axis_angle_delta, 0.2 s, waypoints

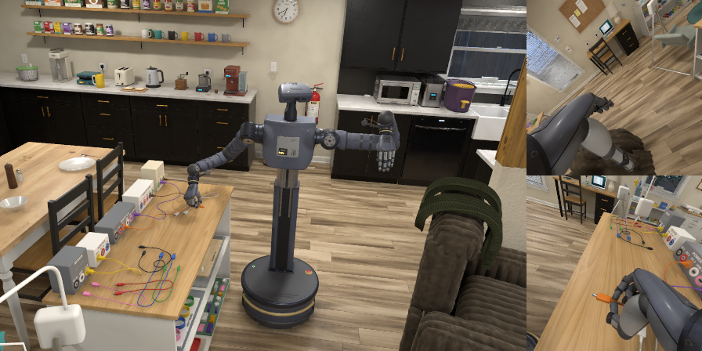R 276 -477 63, 8 35 -93, 97 -25 -1, 0, tips 17 36 106, 19 54 107, 7 44 68, -10 41 60, -22 40 54. L 410 452 472, 0 0 -100, -100 0 0, 96, tips 15 12 123, 21 -106 124, 4 -106 125, -13 -107 122, -28 -104 102. Base. Camera 2227 91 1198, -90 -10 -42, -12 99 4

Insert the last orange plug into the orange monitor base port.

right position: -0.7 -1.3 0.0; rotation: -0.01 -0.02 -1.00 13.3; thumb: 0.0 0.2 -0.1; index: 0.0 -0.3 -0.1; middle: 0.0 0.0 0.0; ring: 0.0 0.0 0.0; little: 0.0 -0.1 0.1
left position: 0.0 0.0 0.0; rotation: -0.17 -0.99 0.03 0.1
base: 0.0 0.0 0.0
